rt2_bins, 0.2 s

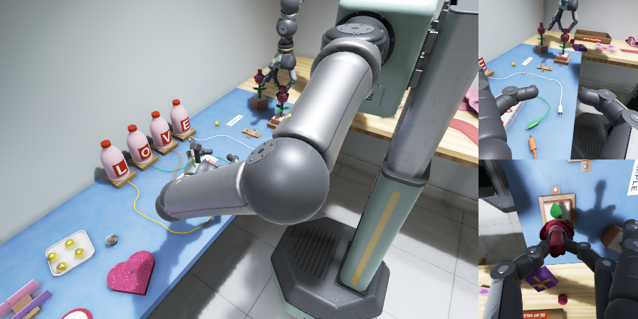R 383 -181 969, 0 0 -100, 100 -9 0, 13, tips 0 -18 144, 23 85 143, 0 13 146, -23 88 141. L 350 319 993, 13 -98 -14, -99 -14 0, 46, tips 0 33 129, 23 -96 135, 0 -31 131, -23 -103 129. Base. Camera -28 801 1492, 42 -63 -65, -85 -52 -4

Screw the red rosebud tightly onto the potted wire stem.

0 128 129 126 128 128 128 255 128 128 128 128 128 128 128 128 128 128 128 128 128 128 128 128 128 128 161 128 128 128 128 128 128 128 128 128 128 128 128 128 128 128
